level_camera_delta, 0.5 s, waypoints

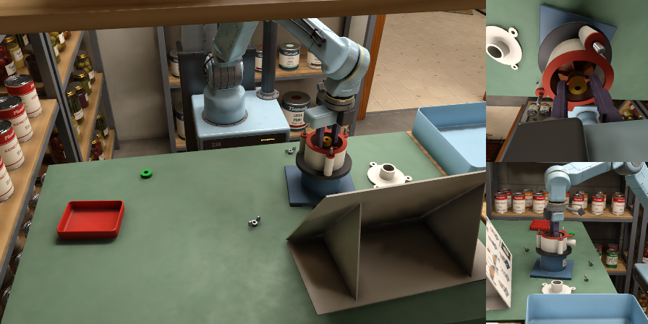R 215 573 845, -1 100 0, -90 -1 -44, 32. Base. Camera 721, 0 61 79, 100 -1 0

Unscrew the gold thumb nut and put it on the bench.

R498500484499626500500 B500500500
